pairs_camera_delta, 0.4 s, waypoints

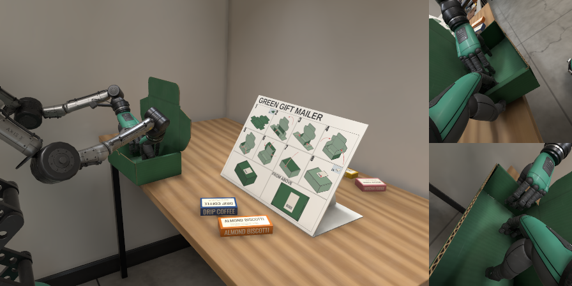R -226 78 1212, 7 92 38, -48 -30 82, 77, tips 14 -1 124, 20 90 126, 4 94 125, -13 95 121, -28 96 106. L -331 20 1325, -1 94 34, -64 -26 72, 16, tips 16 -48 121, 21 -79 126, 4 -79 125, -13 -80 122, -27 -85 110. Base. Camera 1265, 1 -95 -32

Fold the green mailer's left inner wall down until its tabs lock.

R: position x=-1 y=+13 z=+3 rotation rx=-1.6 ry=+0.2 rz=-0.4 grip=+2 thumb thumb_x=+1 thumb_y=+1 thumb_z=+0 index index_x=+1 index_y=+4 index_z=+0 middle middle_x=+0 middle_y=-1 middle_z=+0 ring ring_x=+0 ring_y=+0 ring_z=+0 little little_x=+0 little_y=+1 little_z=+0 | L: position x=+1 y=-3 z=-1 rotation rx=+0.0 ry=-0.2 rz=+0.0 grip=-16 thumb thumb_x=+4 thumb_y=-34 thumb_z=-17 index index_x=-1 index_y=+14 index_z=-3 middle middle_x=+0 middle_y=+19 middle_z=-4 ring ring_x=+0 ring_y=+8 ring_z=-1 little little_x=-1 little_y=-4 little_z=-1 | base forward=+0 left=+0 turn_left=+0.0
